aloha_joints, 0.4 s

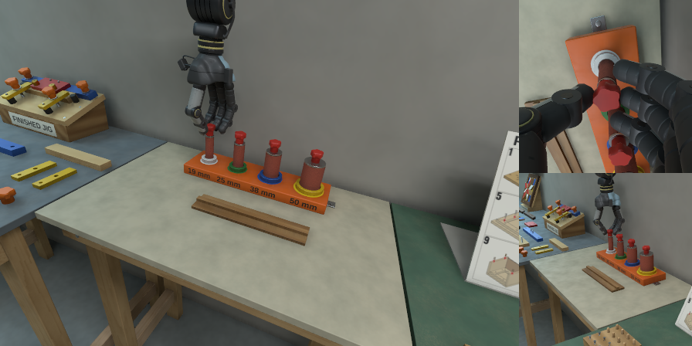R joints 20 37 4 101 -4 41 14, 706 -202 140, 1 0 -100, 88 -48 1, 24, tips 0 -23 176, 30 16 176, 0 24 179, -30 17 176. Torso joints 571. Camera 49 -370 384, 87 2 -49, 9 -99 12
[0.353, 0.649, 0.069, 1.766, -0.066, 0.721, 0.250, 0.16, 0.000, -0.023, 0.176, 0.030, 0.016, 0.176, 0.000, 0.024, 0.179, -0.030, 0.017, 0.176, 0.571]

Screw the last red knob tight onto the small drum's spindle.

[0.185, 0.651, -0.151, 1.763, 0.134, 0.729, 0.937, 0.06, 0.000, -0.012, 0.172, 0.030, 0.016, 0.176, 0.000, 0.013, 0.175, -0.030, 0.018, 0.176, 0.571]
